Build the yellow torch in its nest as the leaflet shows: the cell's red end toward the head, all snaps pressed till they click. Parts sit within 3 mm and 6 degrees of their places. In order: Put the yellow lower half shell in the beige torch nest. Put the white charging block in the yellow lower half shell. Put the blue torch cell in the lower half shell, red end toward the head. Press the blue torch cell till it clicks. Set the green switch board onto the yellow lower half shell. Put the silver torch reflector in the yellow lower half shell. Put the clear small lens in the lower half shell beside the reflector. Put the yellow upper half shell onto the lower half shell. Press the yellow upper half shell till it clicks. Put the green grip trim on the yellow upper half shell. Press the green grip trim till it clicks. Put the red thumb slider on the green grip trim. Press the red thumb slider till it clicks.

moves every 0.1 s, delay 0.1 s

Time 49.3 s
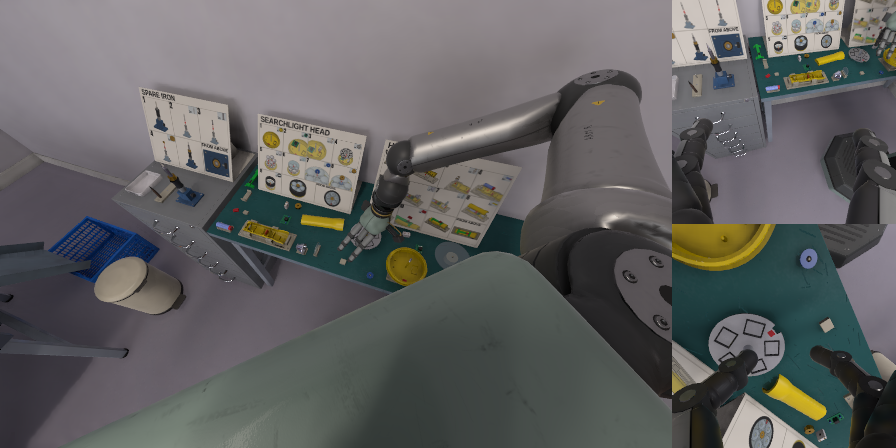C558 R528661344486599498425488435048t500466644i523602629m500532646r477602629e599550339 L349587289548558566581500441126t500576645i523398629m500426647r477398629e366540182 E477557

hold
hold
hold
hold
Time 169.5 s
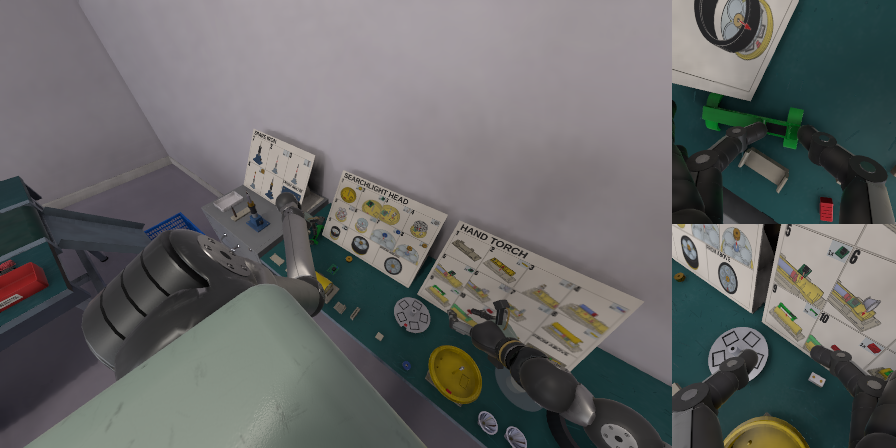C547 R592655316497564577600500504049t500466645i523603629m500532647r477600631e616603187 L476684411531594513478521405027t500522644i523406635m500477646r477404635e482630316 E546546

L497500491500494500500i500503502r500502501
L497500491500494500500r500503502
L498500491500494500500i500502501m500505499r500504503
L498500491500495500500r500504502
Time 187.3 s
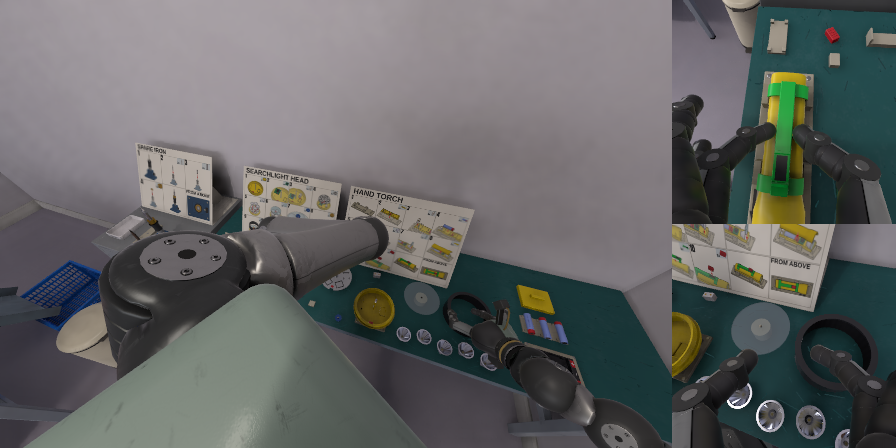C547 R592655316497564577600500504049t500466645i523603629m500532647r477600631e616603187 L406675367439578514529506595015t500518645i523422645m500484647r477422645e517594334 E546546

Li500484491m500498500r500485491
L500498500i500483490r500483490
L500495500i500488492r500485490
L500492499t500499500i500489492m500502500r500488491
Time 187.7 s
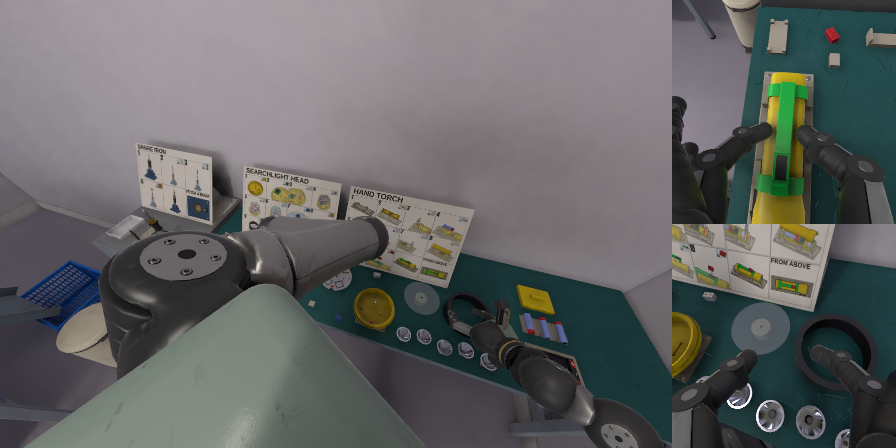C547 R592655316497564577600500504049t500466645i523603629m500532647r477600631e616603187 L406674367439578514529506595021t500520645i523408637m500482647r477409638e517594334 E546546

L501492501t500496500m500504500
L502494503t500492497i500498498m500513495r500498499
L501496502t500499500i500499499m500502500r500499499
Lt500499501m500499501
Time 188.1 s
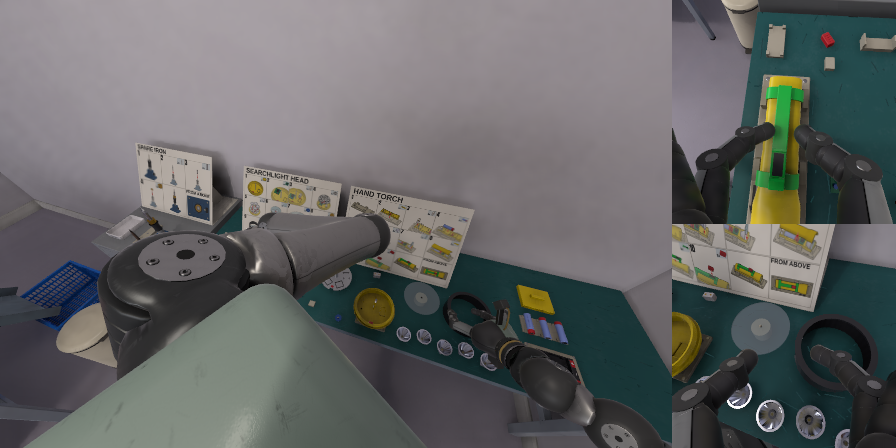C547 R592655316497564577600500504049t500466645i523603629m500532647r477600631e616603187 L406671368439578514529506595013t500517644i523398630m500486646r477398629e518593335 E546546

Lt500492497i500498499m500512495r500501500
Lt500501501i500497497m500500501r500498498
Lt500499501i500498498m500501501
Lt500499502m500499503
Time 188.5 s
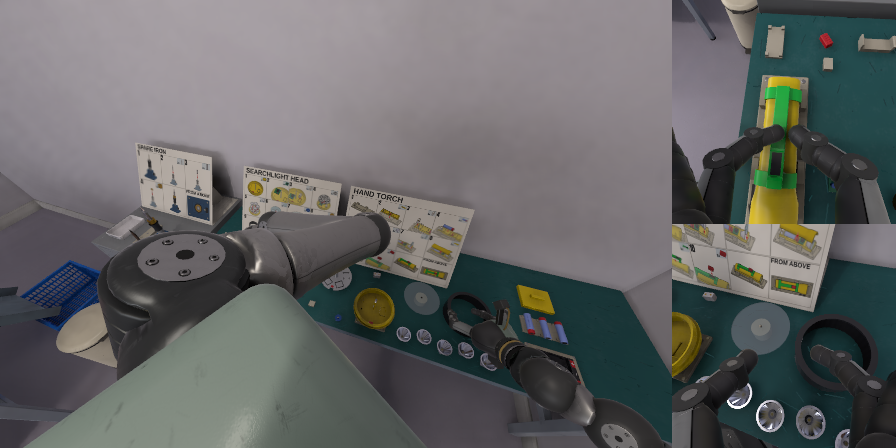C547 R592655316497564577600500504049t500466645i523603629m500532647r477600631e616603187 L406671368439578514529506595002t500513643i523399631m500494644r477402633e518592335 E546546

Lt500497501m500503501
Lt500495500m500504500
Lt500495500m500504500
L499500499t500495500
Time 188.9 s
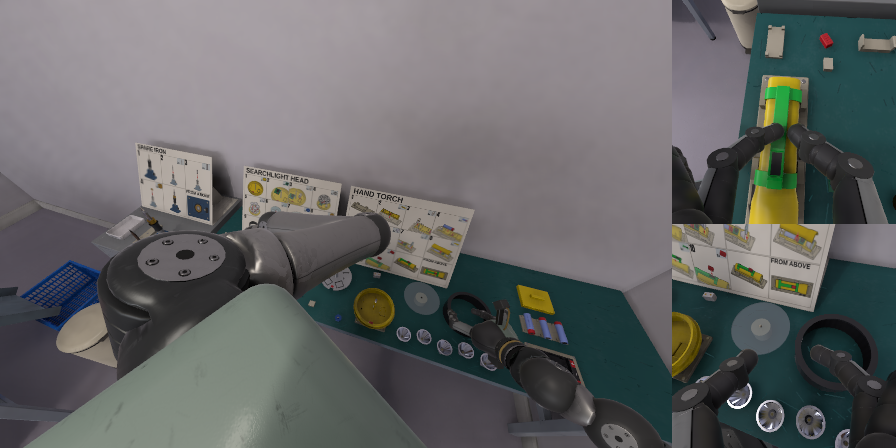C547 R592655316497564577600500504049t500466645i523603629m500532647r477600631e616603187 L406671368439578514529506595001t500512645i523398629m500493647r477401632e518592335 E546546

L499502499t500495500
L500504499t500490495i500502502m500516492r500498498
L500505499t500485492i500506505m500524486r500503503
L500506499t500492496m500514493r500510507
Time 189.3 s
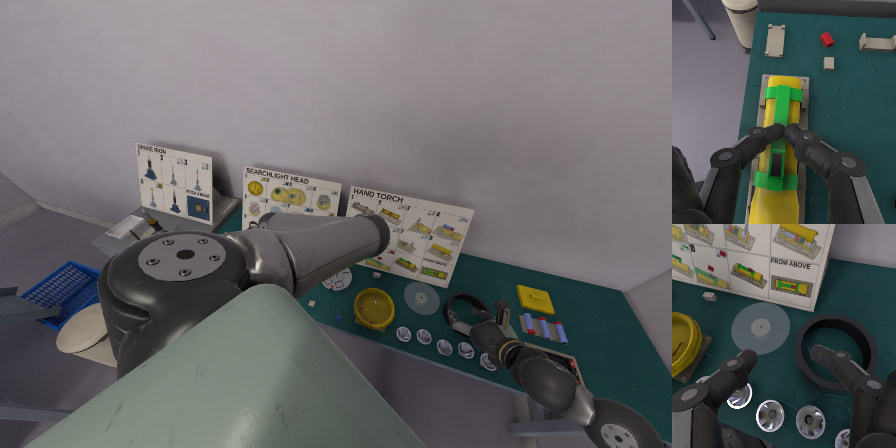C547 R592655316497564577600500504049t500466645i523603629m500532647r477600631e616603187 L406672368439578514529506595000t500508645i523398629m500495647r477401632e518593335 E546546

L501508500t500498499i500506505m500505498r500509507
L501510500t500499499i500506505m500504499r500504503
L501512500i500507505r500501501
L501514500i500502501m500503499r500497498
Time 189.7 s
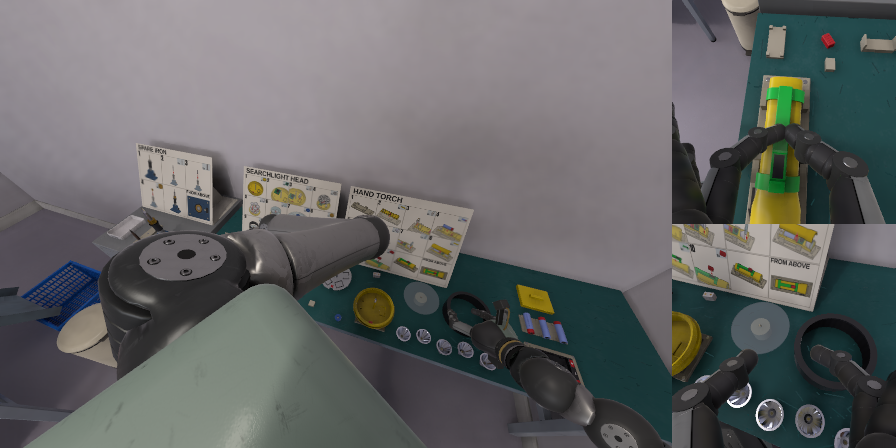C546 R591655316497564577600500504049t500466645i523603629m500532647r477600631e616603188 L405673369438577514529506595000t500509645i523405635m500496645r477409638e517594335 E546546

L502516501i500499499r500496497
L502517501t500498498i500500499r500496497
L502517501t500486492i500501501m500520490r500497497
Lt500474484i500504502m500535476r500498499
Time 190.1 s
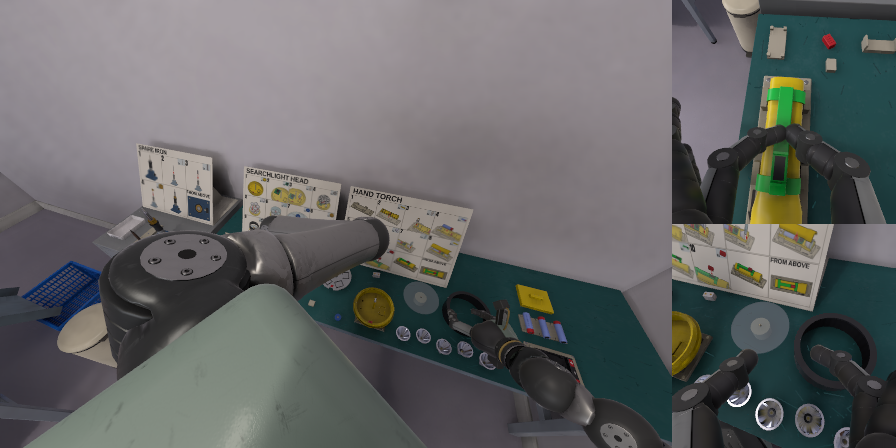C546 R591655316497564577600500504049t500466645i523603629m500532647r477600631e616604189 L405673369437576514529506596000t500510644i523407637m500496644r477407637e517595335 E546546

L503516502499500497500t500468479i500507504m500543466r500501501
Lr500502501
Li500507504r500503502
Li500506503r500503502
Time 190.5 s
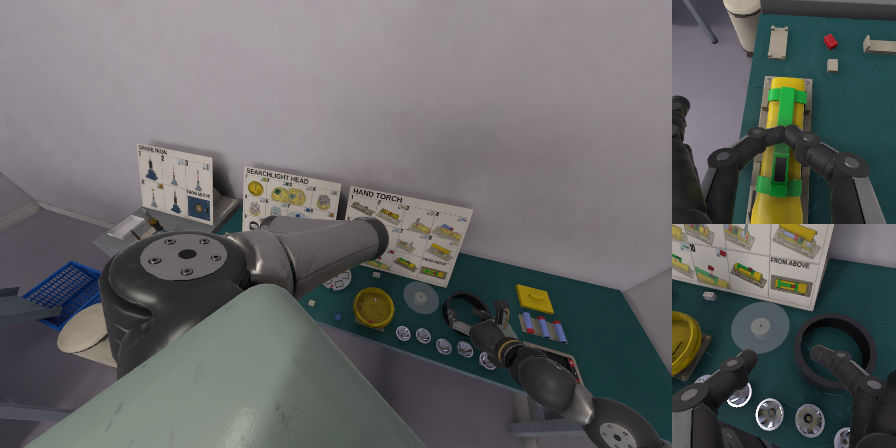C546 R591655317497564577600500504049t500466645i523603629m500532647r477600631e616604189 L405673369437576514528506596000t500507643i523414641m500496643r477408638e517595335 E546546

Lt500469480i500506503m500544466r500505503
Li500505502
L503511501r500504502
L503501501i500502501r500504502
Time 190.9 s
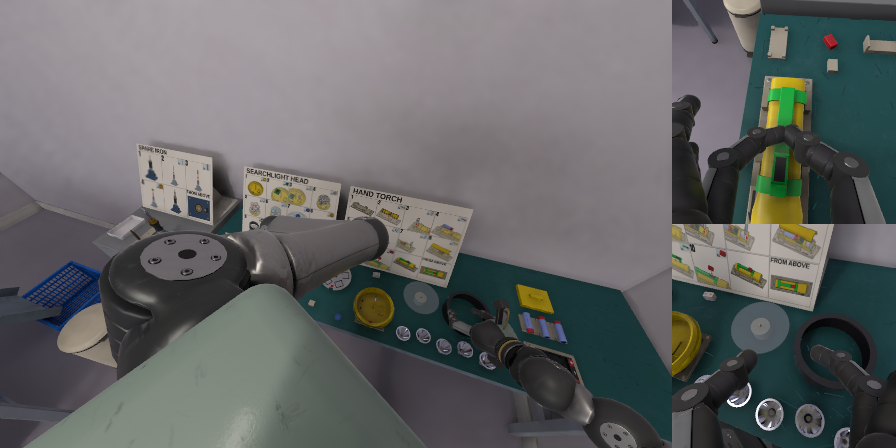C546 R591655317497564577600500504049t500466645i523603629m500532647r477600631e616604189 L405673369437576514528506596000t500507643i523420644m500496643r477413641e517595335 E546546

L500491503500500497500t500473483i500498500m500540471r500501501
L494482504500498497500t500488493i500488494m500521488r500493495
L482478506500495497500t500507500i500483490m500494500r500485489
L470481509500493496500t500513501i500482488m500484502r500485489
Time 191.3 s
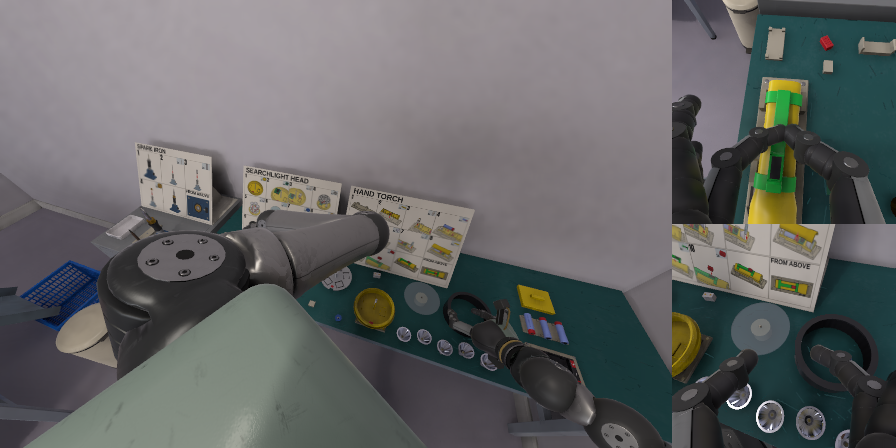C547 R592655316497564576600500504049t500466645i523603629m500532647r477600631e617603187 L405669369439578513528506596000t500508644i523418643m500497645r477414641e517591336 E546546

L459489514500491494500i500487491m500484502r500489492
L453499518500489493500t500509501i500491493r500494495
L453508522501488492500r500498498
L458515525501488492500
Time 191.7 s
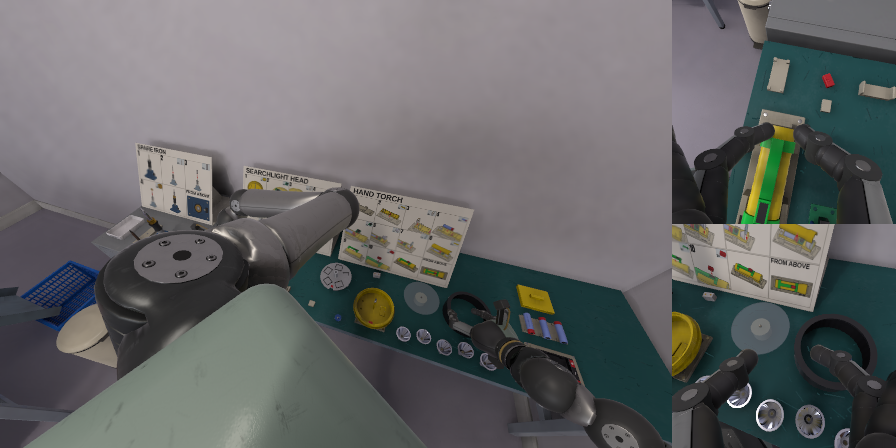C547 R592655316497564577600500504049t500466645i523603629m500532647r477600631e616603187 L389665375444583505515504599019t500519645i523399631m500482646r477398630e499587352 E546546

L465519528502489493500r500498498
L475523531502490494500r500496497
L485522529502491495500t500497500m500503500r500497497
L494518525502494496500t500495500m500505500r500498498
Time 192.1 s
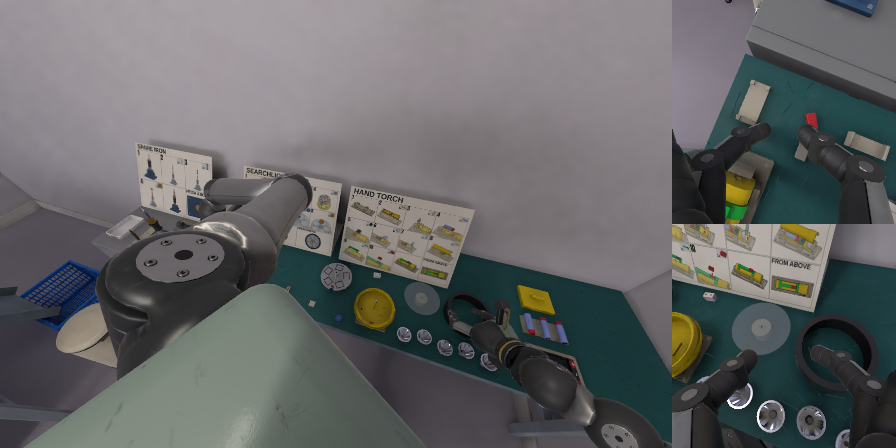C547 R592655316497564577600500504049t500466645i523603629m500532647r477600631e617603187 L374674387453588497498502600023t500521645i523398629m500481647r477399631e472584360 E546546

L499512517502497497500
L500505507501499499500t500495500m500505500
Lt500495500m500505500
Lt500495500m500505500
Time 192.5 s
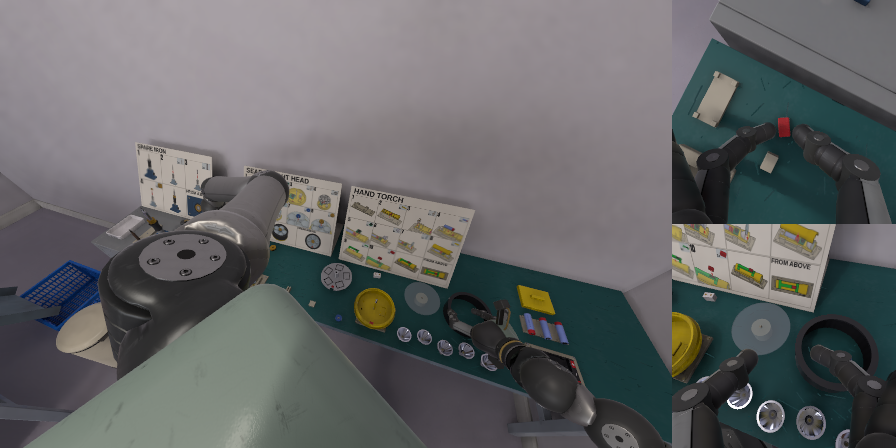C547 R592655316497564577600500504049t500466645i523603629m500532647r477600631e617603187 L373680395457590496492501600013t500517645i523398629m500486647r477397629e461583361 E546546

L501499499t500495500m500505500
Lt500495500m500505500
Lt500495500m500505500
L501499498t500495500m500505500
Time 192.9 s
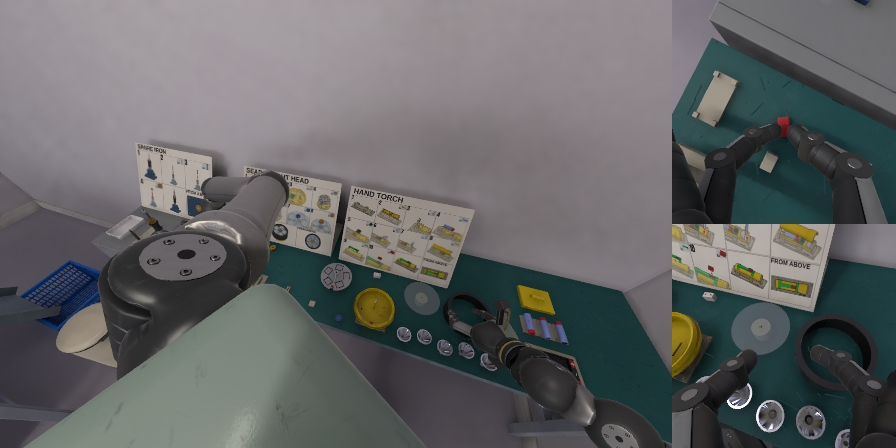C547 R592655316497564577600500504049t500466645i523603629m500532647r477600631e617603187 L373680395457590496492500600002t500511645i523398629m500491647r477397629e461584361 E546546

Lt500497499m500505498
L501498499t500486493i500502502m500522488r500504504
Lt500490496i500508506m500515493r500506505
Lt500497499i500508506m500505498r500506505
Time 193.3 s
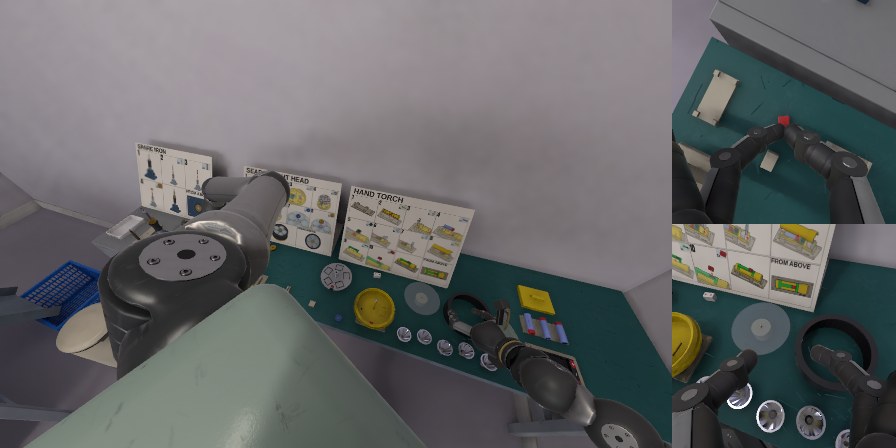C547 R592655316497564577600500504049t500466645i523603629m500532647r477600631e617603187 L373680395457590496492500600000t500508645i523398630m500495646r477398629e461583361 E546546

Lt500498499i500506505m500504498r500505504
Lt500502499i500499500m500500499r500501501
Lt500509500i500495496m500491500r500496497
Lt500513500i500494495m500486500r500494495
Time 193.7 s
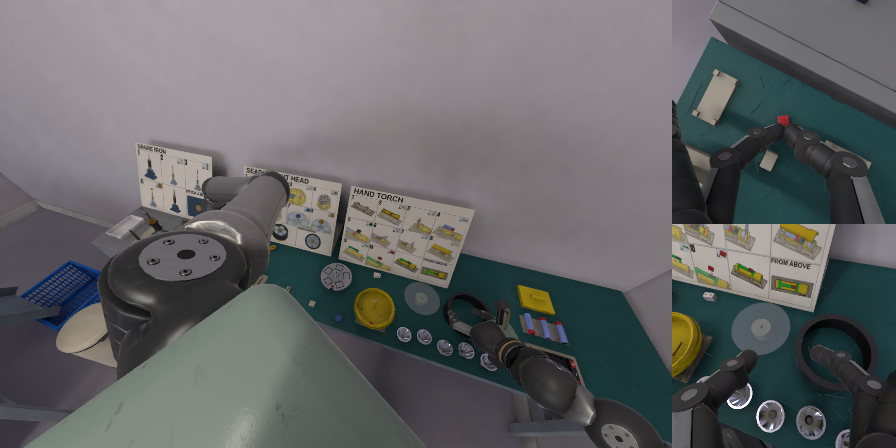C547 R592655316497564577600500504049t500466645i523603629m500532647r477600631e617603187 L373680395457590496492500600000t500509645i523404635m500494647r477404635e461583361 E546546

Li500496497
Li500496496r500497497
Li500497497
Lt500501500m500499500
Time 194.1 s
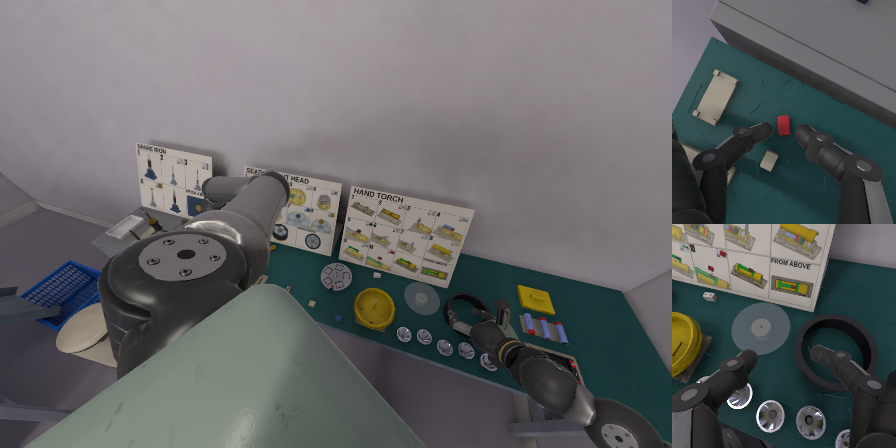C547 R592655316497564577600500504049t500466645i523603629m500532647r477600631e617603187 L373680395457590496492500600021t500520645i523400632m500481647r477399630e461583361 E546546

Lr500497497
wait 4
L499499498
hold
hold
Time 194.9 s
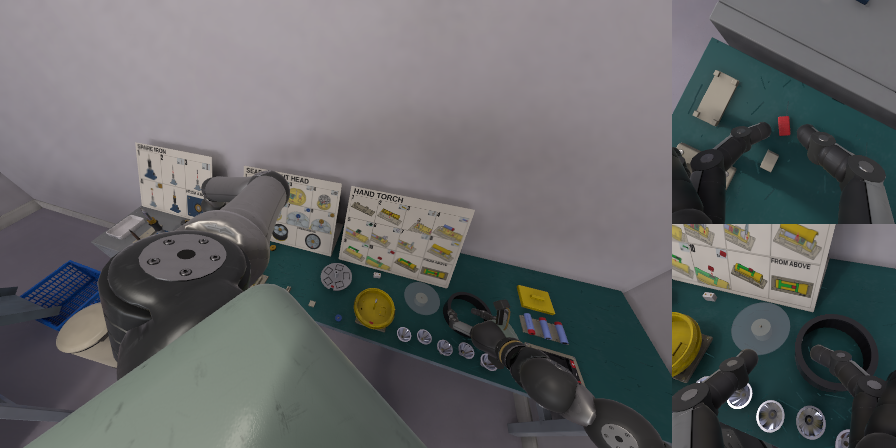C547 R592655316497564577600500504049t500466645i523603629m500532647r477600631e617603187 L373680395457590496492500600023t500521645i523398629m500480647r477400631e461583361 E546546

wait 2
L500502499500499501500
L499504499
L499505499500499502500
L498504499
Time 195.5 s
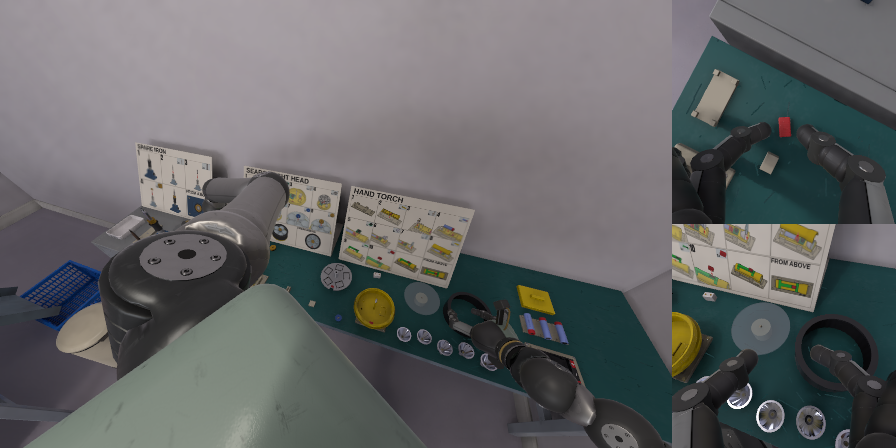C547 R592655316497564577600500504049t500466645i523603629m500532647r477600631e617603187 L373681395456590496491501600023t500521645i523398629m500480647r477400631e461584361 E546546

L499504499
L499504498
L501505499
L500505499
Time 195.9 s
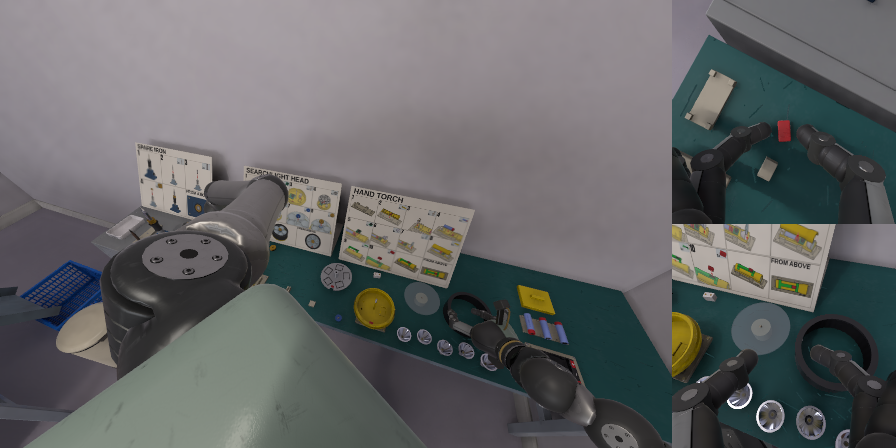C547 R592655316497564577600500504049t500466645i523603629m500532647r477600631e617603187 L372684395455589495490500600023t500521645i523398629m500480647r477400631e460586360 E546546

L500504498
L500504498
L500505499
L500505499
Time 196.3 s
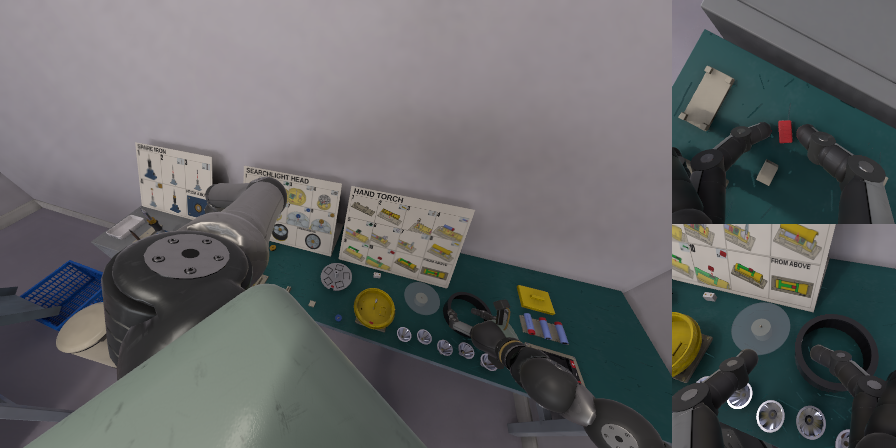C547 R592655316497564577600500504049t500466645i523603629m500532647r477600631e617603187 L372686395455589495490501600023t500521645i523398629m500480647r477400631e459587359 E546546

L500504499
L500499499
hold
L500499499
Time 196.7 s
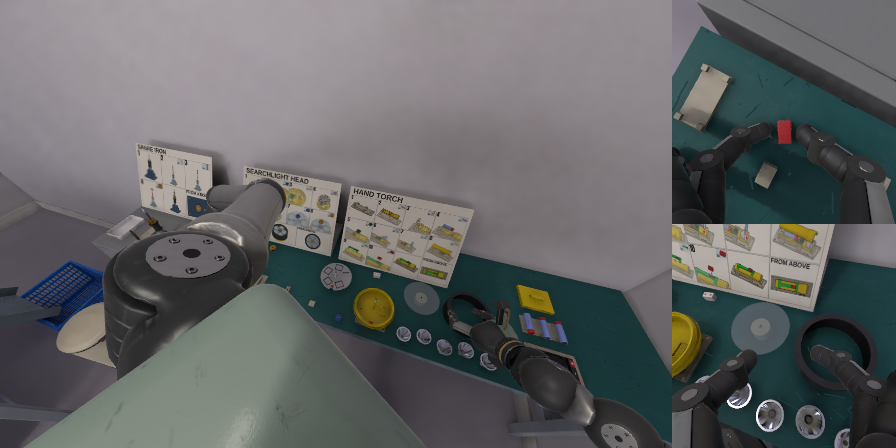C547 R592655316497564577600500504049t500466645i523603629m500532647r477600631e617603187 L372687395455589496490500600023t500521644i523398629m500480646r477400631e458588360 E546546

hold
Lt500501501
hold
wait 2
L500500499t500497500m500503500r500498498
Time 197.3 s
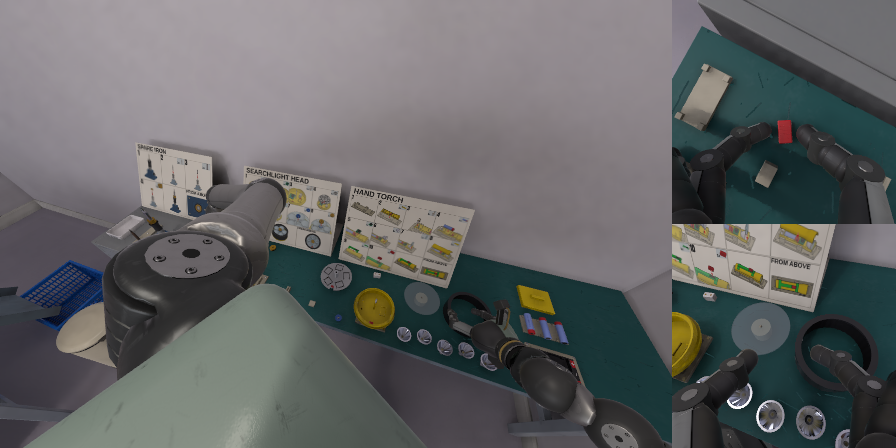C547 R592655316497564577600500504049t500466645i523603629m500532647r477600631e617603187 L372687395455589495490500600023t500521645i523398629m500480646r477400631e459587359 E546546

Lt500495500m500505500
Lt500495500
Lt500494500m500505500r500497497
L500500498499499500500t500499500m500501500
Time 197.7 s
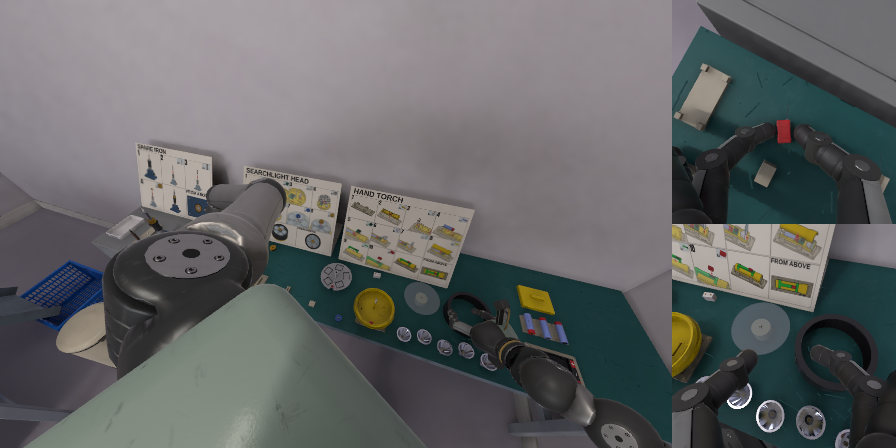C547 R592655316497564577600500504049t500466645i523603629m500532647r477600631e617603187 L372687395455589496490500600016t500518645i523398629m500485647r477401632e459587359 E546546

Lt500497499i500502502m500503499r500498498
Lt500497499i500504504m500503499r500499499
Li500505504m500503499r500500499
hold
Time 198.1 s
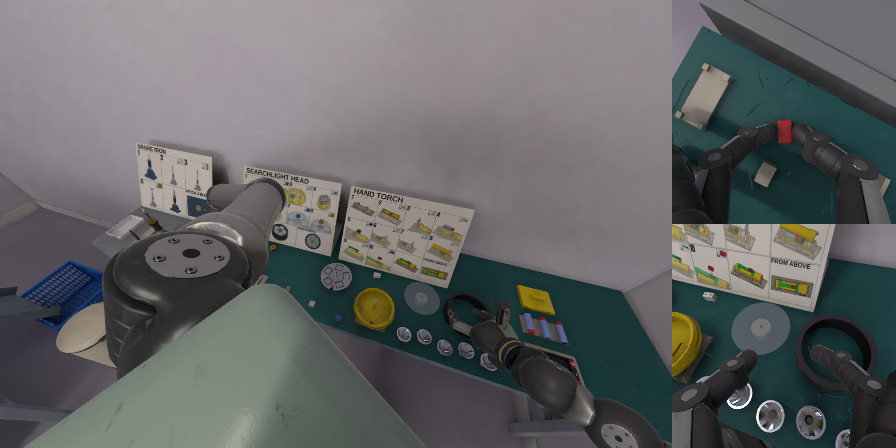C547 R592655316497564577600500504049t500466645i523603629m500532647r477600631e617603187 L372687395455589495490501599011t500516645i523400631m500488646r477402633e458587359 E546546

L500500498r500499499
Li500502501
hold
L500499498i500501501
L500497498
L500493499
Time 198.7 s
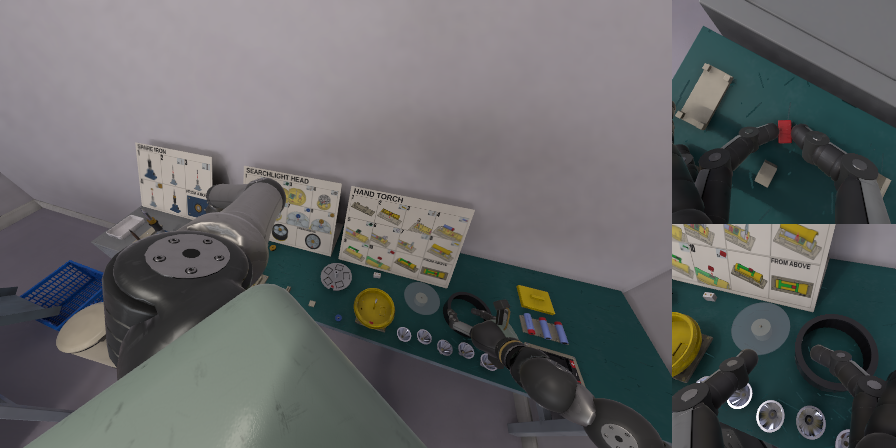C547 R592655316497564577600500504049t500466645i523603629m500532647r477600631e617603187 L372687395455589494489501599010t500516645i523405635m500488646r477405636e458587359 E546546

L500488499
L500489499
L500493499
hold
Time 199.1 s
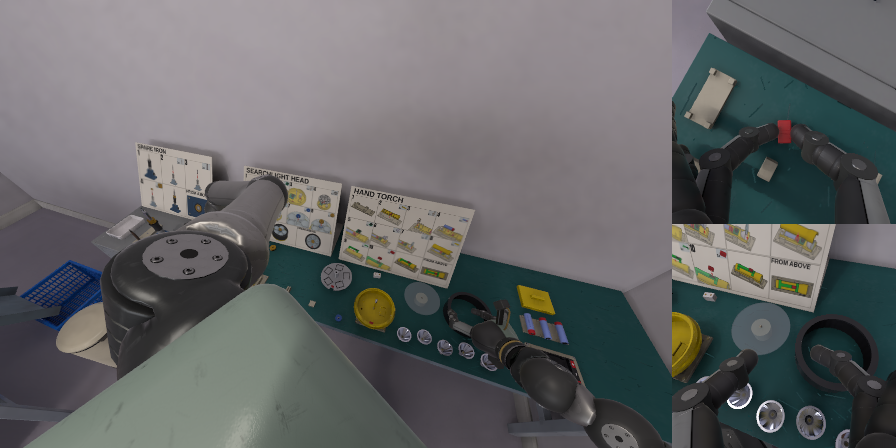C547 R592655316497564577600500504049t500466645i523603629m500532647r477600631e617603187 L372683395455589494490501599010t500515645i523405635m500488646r477405636e460586360 E546546

hold
hold
L500490491500503500500
L502479483500505500500
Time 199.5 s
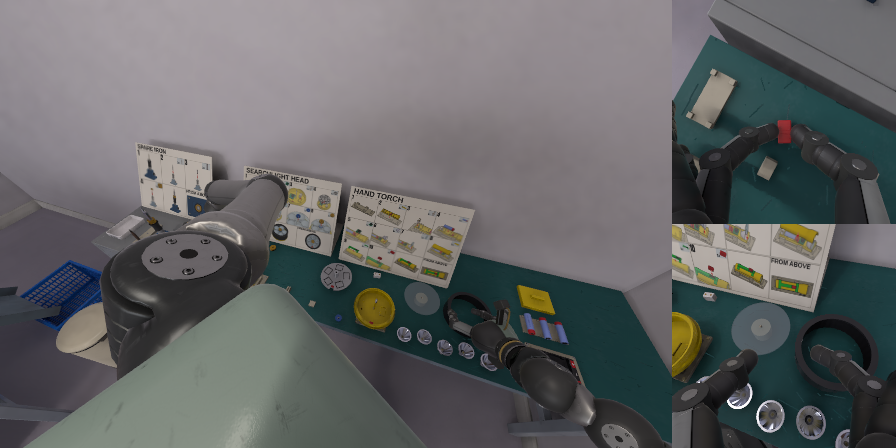C547 R592655316497564576600500504049t500466645i523603629m500532647r477600631e617603187 L372683394455589494490501599010t500515645i523405635m500488646r477405636e460585360 E546546

L507470476500507500500
L512468472500509500500
L519470470500511500500
L526475470500512500500
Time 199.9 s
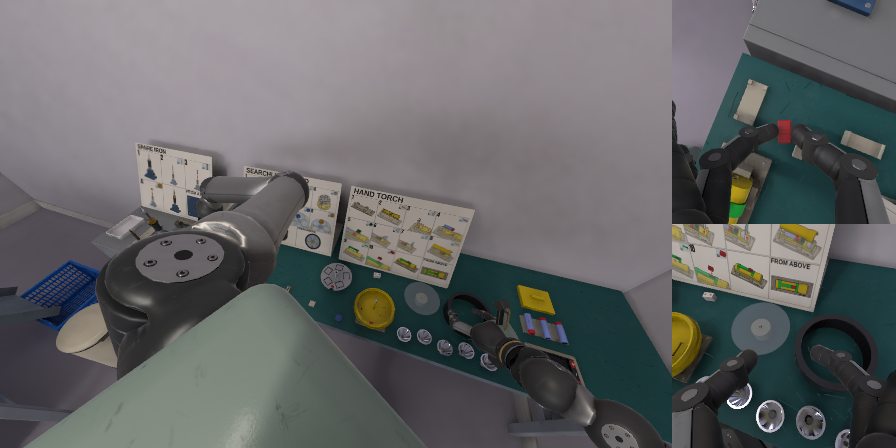C547 R592655316497564577600500504049t500466645i523603629m500532647r477600631e617603187 L376670384455589500502501600010t500515645i523405635m500488646r477405636e473583360 E546546

L533482472500512500500
L539489474500512500500
L541496477500512500500
L543501479500512500500
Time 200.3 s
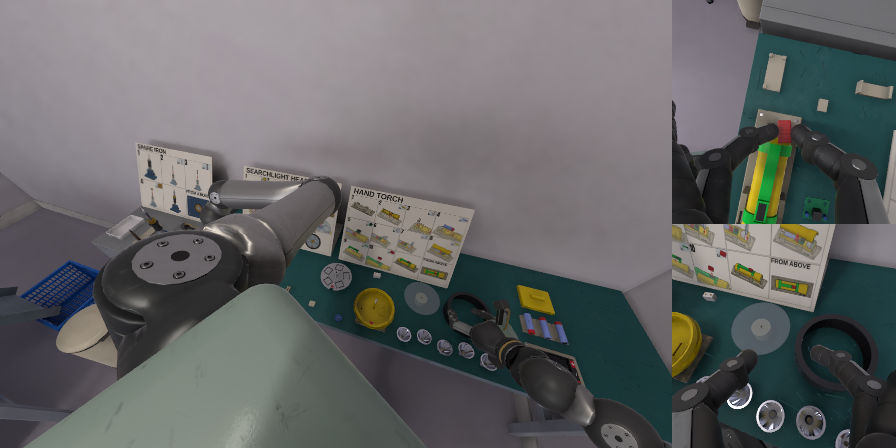C547 R592655316497564577600500504049t500466645i523603629m500532647r477600631e617603187 L391664373455589509521500598010t500515645i523405635m500488646r477405636e492584356 E546546

L541506481500510500500
L538509483499509500500
L531510487499507500500
L522509490500504499500
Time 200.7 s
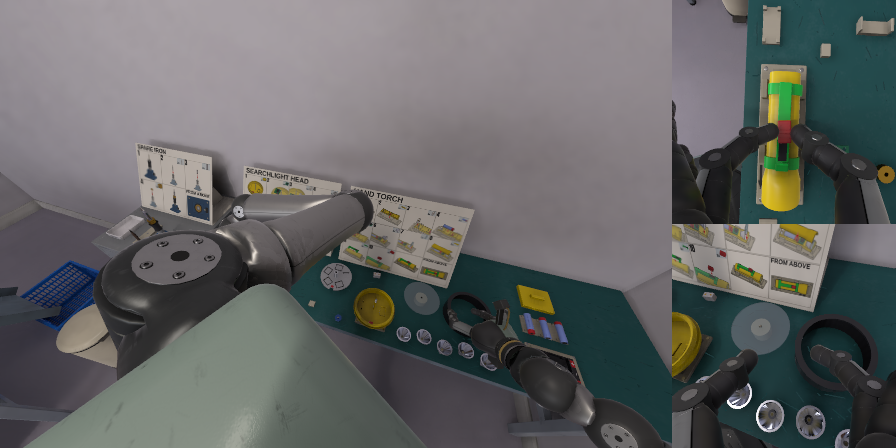C547 R592655316497564577600500504049t500466645i523603629m500532647r477600631e616603187 L408667366457589515536501593010t500515645i523405635m500488646r477405636e510586346 E546546

L511505494500502499500
L503502497
hold
hold
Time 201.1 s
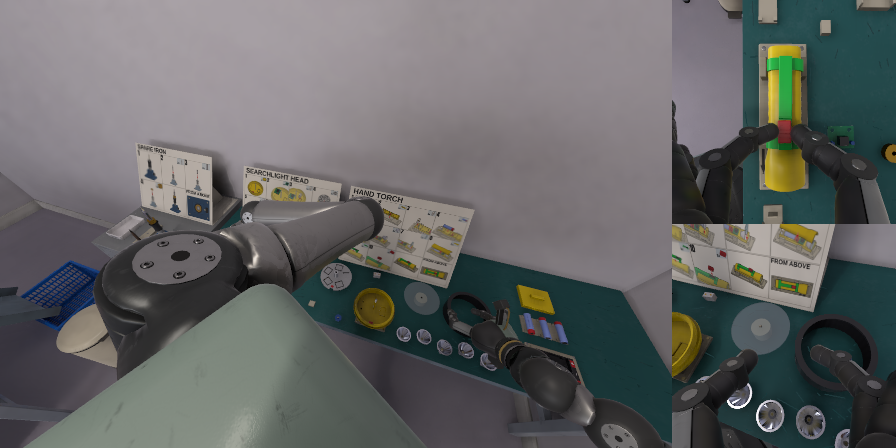C547 R592655316497564577600500504049t500466645i523603629m500532647r477600631e616603187 L413669364458589516538501592010t500515645i523405635m500488646r477405636e515587341 E546546

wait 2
L499499500
hold
Lm500502500
hold
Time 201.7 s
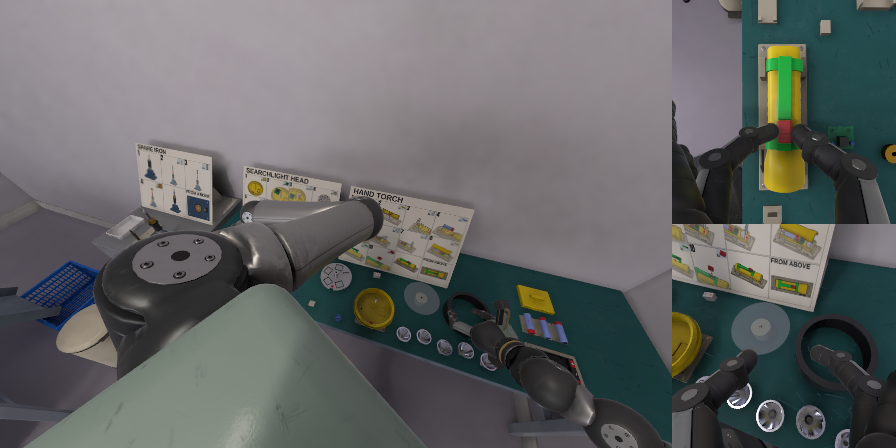C547 R592655316497564577600500504049t500466645i523603629m500532647r477600631e616603187 L413669364458589516538501592010t500515645i523405635m500488646r477405636e515587342 E546546

hold
L500500499500500501500m500503499
L501502499500500502500t500498500
L502503499500500502500
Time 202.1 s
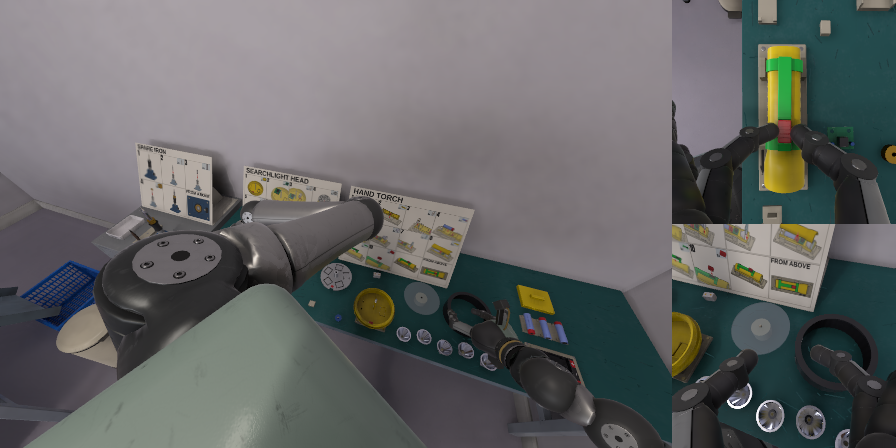C547 R592655316497564577600500504049t500466645i523603629m500532647r477600631e617603187 L413669365458589516538501592009t500515645i523405635m500488646r477405636e515587341 E546546

L501503499
L501503499500500501500t500498500
L500504499
Lt500499500i500493494m500498501r500493494
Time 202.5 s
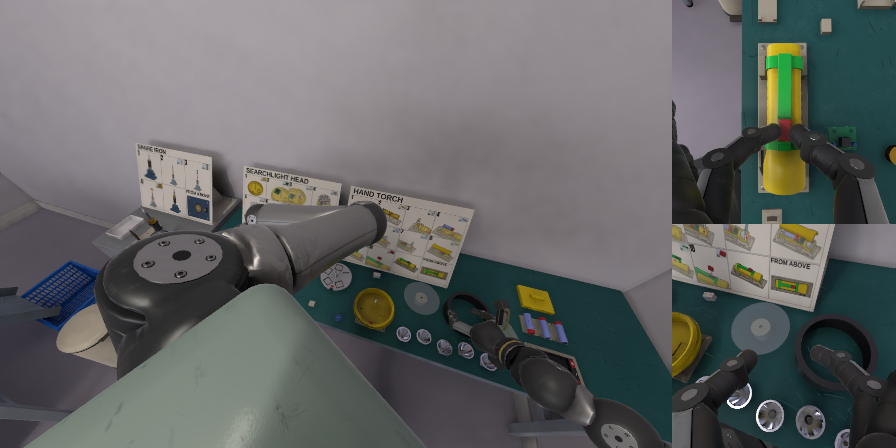C547 R592655316497564577600500504049t500466645i523603629m500532647r477600631e616603187 L413670364456588516538502592005t500513645i523405635m500490645r477405636e517588339 E546546

Lt500500501
L500501500m500497502r500493494
Lr500496496
Lt500501500r500496496
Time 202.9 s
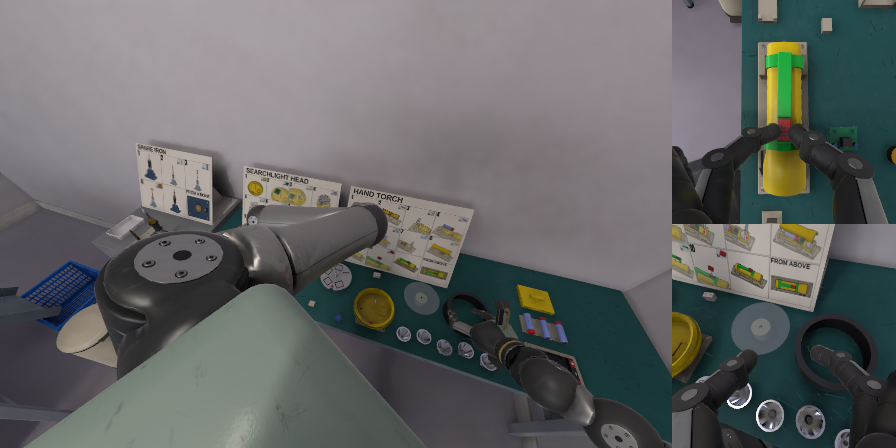C547 R592655316497564577600500504049t500466645i523603629m500532647r477600631e616603187 L413671365455588516538502592006t500513645i523399630m500489646r477401632e517589339 E546546

L499500499
hold
Lt500500499
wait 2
L500499500500499500500
L500500500500497500500t500499500
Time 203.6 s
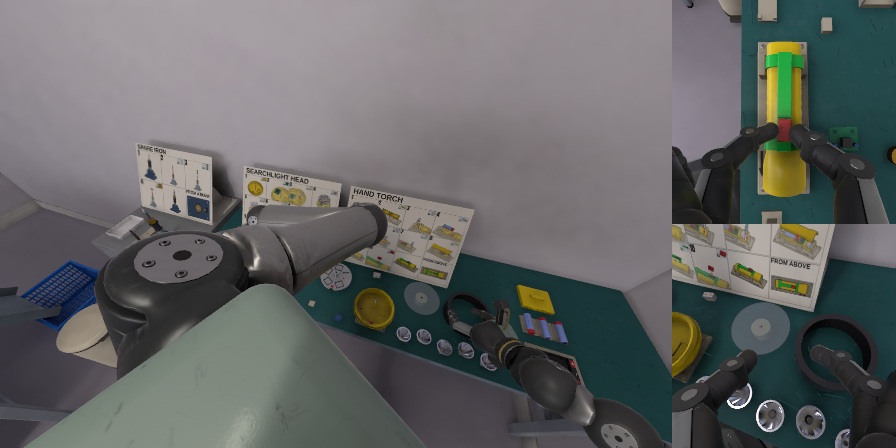C547 R592655316497564577600500504049t500466645i523603629m500532647r477600631e616603187 L413671364455588516538502592008t500514645i523398629m500488647r477401632e517589339 E546546

L500501500500495500500
hold
L499501499m500501499
L499499499
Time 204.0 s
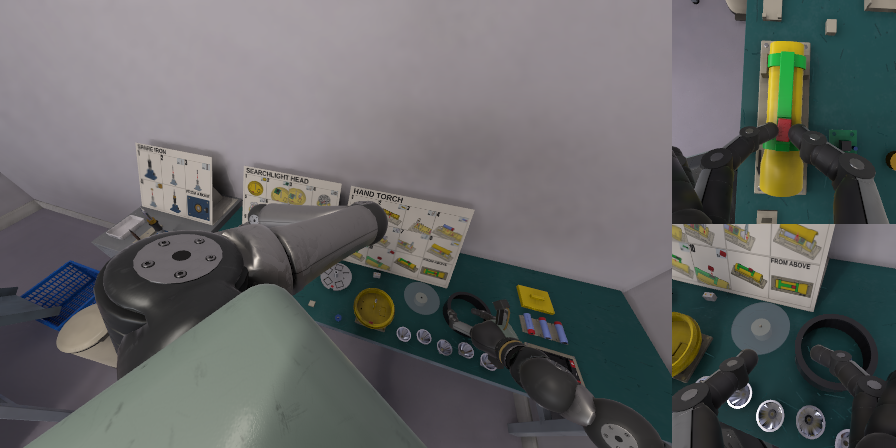C547 R592655316497564577600500504049t500466645i523603629m500532647r477600631e616603187 L413671365455588514533502594008t500513645i523398629m500487647r477401632e517588339 E546546

hold
Lm500502500
Lt500500501
hold
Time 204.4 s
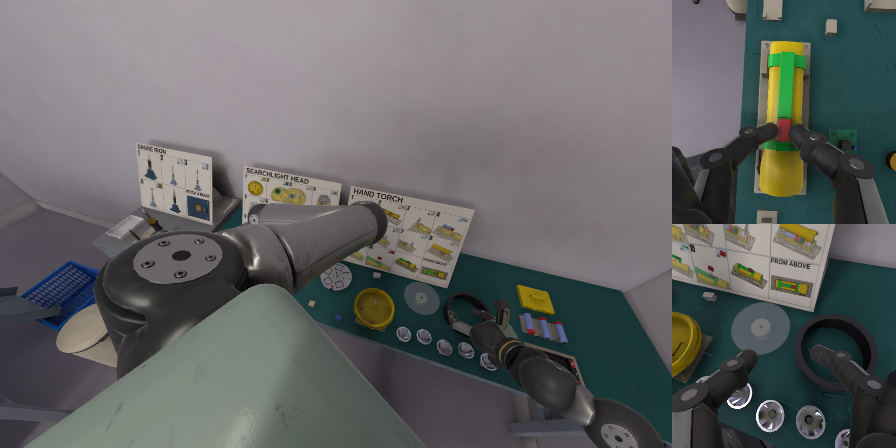C547 R592655316497564577600500504049t500466645i523603629m500532647r477600631e617603187 L413671365455588514533503594008t500513645i523398629m500487647r477401632e517588339 E546546

Lm500502499
Lt500501500m500500499
Lt500505500m500496499
Lt500508499m500494499
